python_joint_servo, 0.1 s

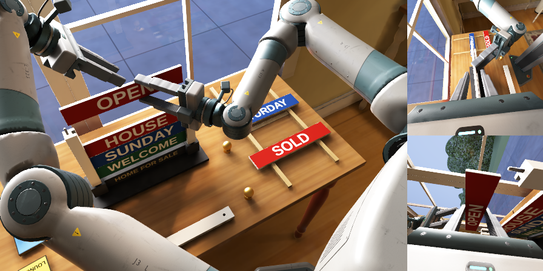R joints 90 28 -106 129 -11 -88 12, 686 -27 362, 97 24 0, 0 0 -100, 57. L joints 97 15 -69 50 -62 100 -67, 711 23 432, -23 -57 -79, -93 38 1, 34. Torso joints 717. Base. Camera 179 340 951, 39 -47 -79, -78 -63 -2
right.servo_j([1.573, 0.495, -1.849, 2.243, -0.186, -1.530, 0.217])
right.gripper.move(0.057)
left.servo_j([1.700, 0.260, -1.202, 0.869, -1.084, 1.749, -1.166])
left.gripper.move(0.034)
torso.move(0.717)
base.move(0.000, 0.000, 0.000)

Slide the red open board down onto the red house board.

right.servo_j([1.548, 0.496, -1.862, 2.236, -0.219, -1.530, 0.225])
right.gripper.move(0.047)
left.servo_j([1.670, 0.273, -1.206, 0.903, -1.093, 1.723, -1.167])
